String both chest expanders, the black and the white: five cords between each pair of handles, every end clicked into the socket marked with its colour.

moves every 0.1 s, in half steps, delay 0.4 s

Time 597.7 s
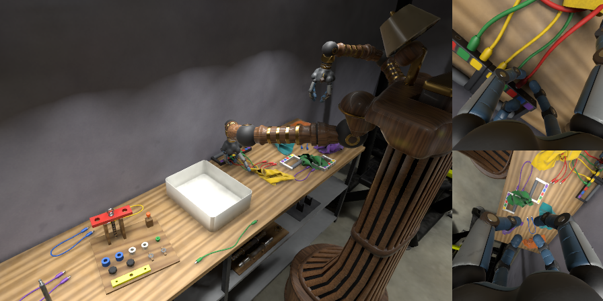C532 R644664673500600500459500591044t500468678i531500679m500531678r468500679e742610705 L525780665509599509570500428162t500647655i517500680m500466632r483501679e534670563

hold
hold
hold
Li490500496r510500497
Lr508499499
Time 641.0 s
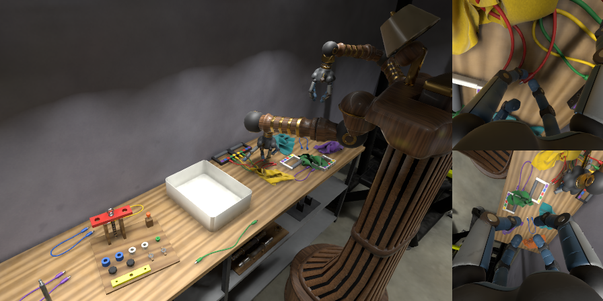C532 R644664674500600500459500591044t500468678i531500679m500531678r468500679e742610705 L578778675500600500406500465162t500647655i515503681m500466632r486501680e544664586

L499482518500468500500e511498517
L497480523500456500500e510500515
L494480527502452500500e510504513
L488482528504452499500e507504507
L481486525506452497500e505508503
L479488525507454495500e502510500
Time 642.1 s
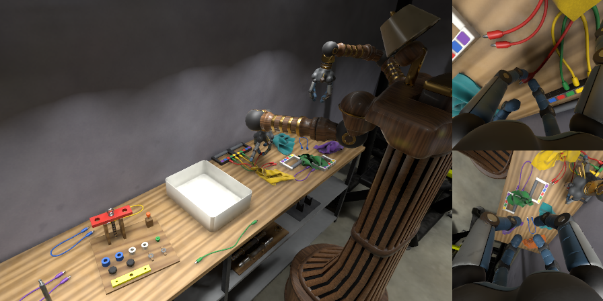C532 R644664674500600500459500591044t500468678i531500679m500531678r468500679e742610705 L573772686502600505448505415162t500647655i515503681m500466632r486501680e545663589

L460490530516460500500
L460490528516460500500
L458492528516462500500
L458494528516462502500
L463494524512462500500e507506509
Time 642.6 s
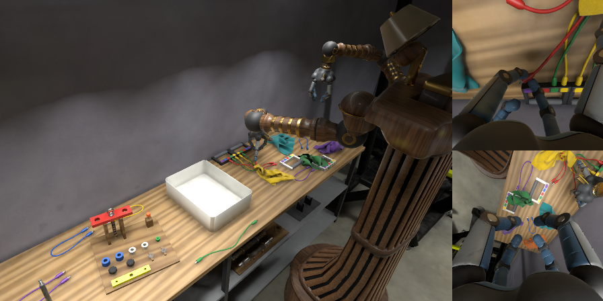C532 R644664674500600500459500591044t500468678i531500679m500531678r468500679e742610705 L564769696501599516490515402162t500647655i515503681m500466632r486501680e545664588

L478502501502460498500e510502515
L493510479491460495500
L501516467485462494500
L503516465481462495500
L505516467478468501500
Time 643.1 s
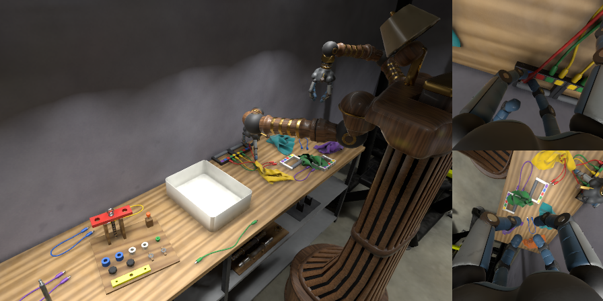C532 R644664674500600500459500591044t500468678i531500679m500531678r468500679e742610705 L553768704493596526527527408162t500647655i515503681m500466632r486501680e545666587

L508514471473474508500
L508514475470478513500e553496569
L509512480470484517500
L508508485474488516500
L506504487479492511500
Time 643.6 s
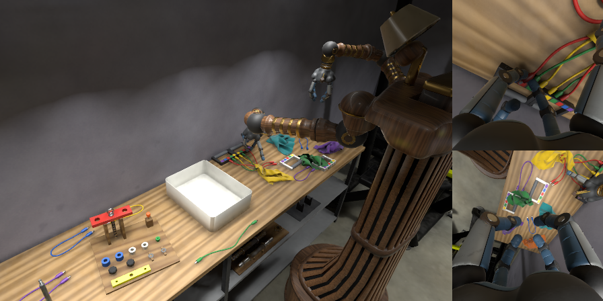C532 R644664673500600500459500591044t500468678i531500679m500531678r468500679e742610705 L553773694489599506558511420162t500647655i515503681m500466632r486501680e548668591

L504502489489496506500
hold
hold
hold
hold
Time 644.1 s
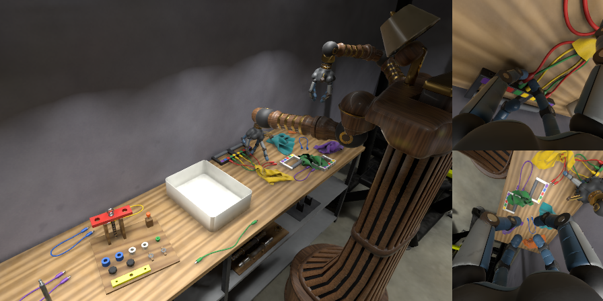C532 R644664674500600500459500591044t500468678i531500679m500531678r468500679e742610705 L555776690479596481568500427162t500647655i515503681m500466632r486501680e560668605

hold
hold
L497504505500494502500
L494510513500488502500
L494516517502486502500
L492518517502486502500
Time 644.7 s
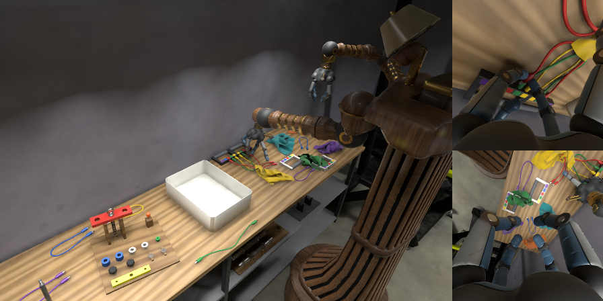C532 R644664674500600500459500591044t500468678i531500679m500531678r468500679e742610705 L555776689479596481568500427162t500647655i515503681m500466632r486501680e561668606

L492512515502492502500
L490502512502496502500
L489498508
L493498505502502502500
Li503496499r495498500
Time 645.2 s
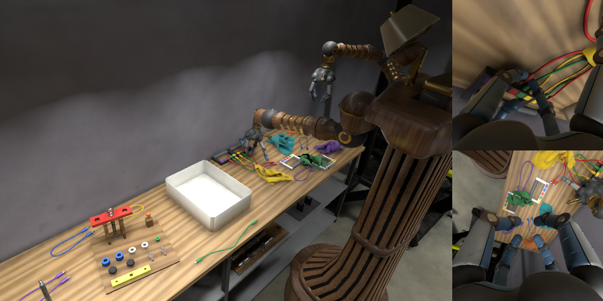C532 R644664674500600500459500591044t500468678i531500679m500531678r468500679e742610705 L553780694480596479576501435162t500647655i515503681m500466632r486501680e569672612

L498500498i508492501r492496501
L498500498i508489501r492495501
Li506494501r495498500
Li499502500r499501500
Li497505500r501503500
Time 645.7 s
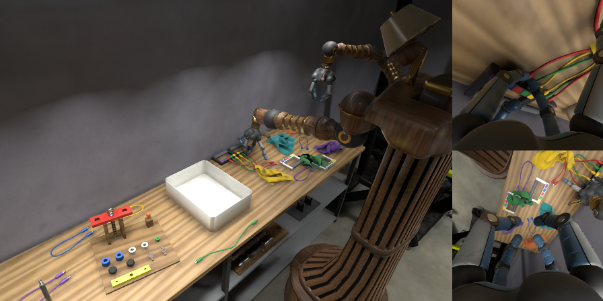C532 R644664674500600500459500591044t500468678i531500679m500531678r468500679e742610705 L551780696479596480576503435162t500647655i512502678m500466632r488501679e571673613

Li496505499r504505501
Lr506505500
Lr502501500
L501498496r500498499
Lr498495499
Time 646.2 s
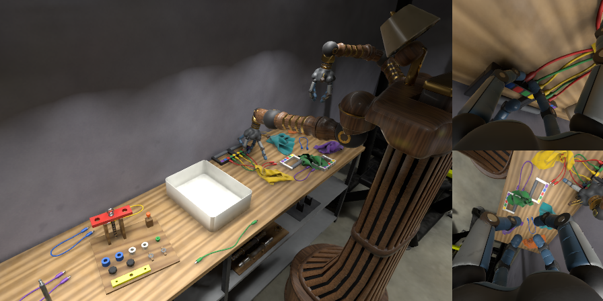C532 R644664674500600500459500591044t500468678i531500679m500531678r468500679e742610705 L551780696479596480576503435162t500647655i517498680m500466632r484500679e571673613

Lr497494499
L503498492r499498500
L506496489r500501501
L508496489
L508496489r501503501
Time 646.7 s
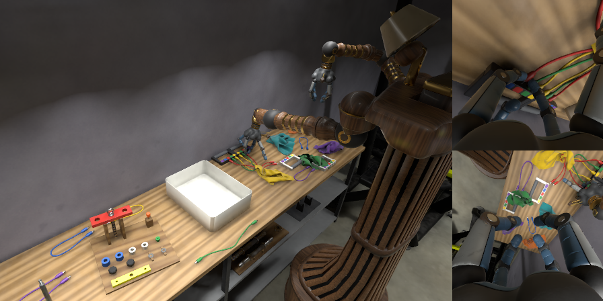C532 R644664674500600500459500591044t500468678i531500679m500531678r468500679e742610705 L551780696479596480576503435162t500647655i515500679m500466632r486499678e571673613

L505498491r500501500
L501498496
hold
hold
hold
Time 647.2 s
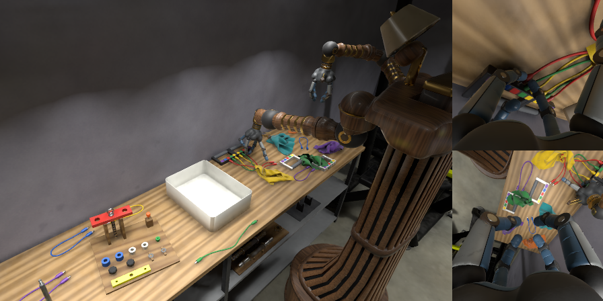C532 R644664674500600500459500591044t500468678i531500679m500531678r468500679e742610705 L552780694479596480576503435162t500647655i515500679m500466632r485500679e569672611

hold
hold
hold
hold
L499498496
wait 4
L501500496
hold
hold
hold
Li497500500r503500500
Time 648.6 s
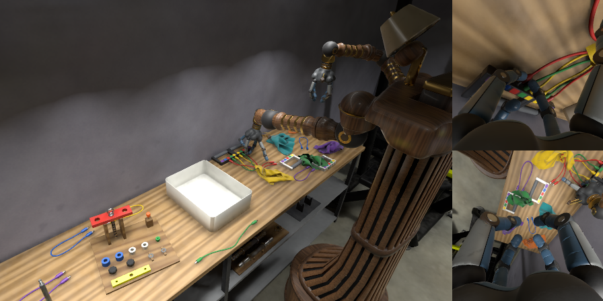C532 R644664674500600500459500591044t500468678i531500679m500531678r468500679e742610705 L552780694479596480576503435162t500647655i515500679m500466632r485500679e568672611

hold
hold
Lr503500499
hold
L500500498r503499498
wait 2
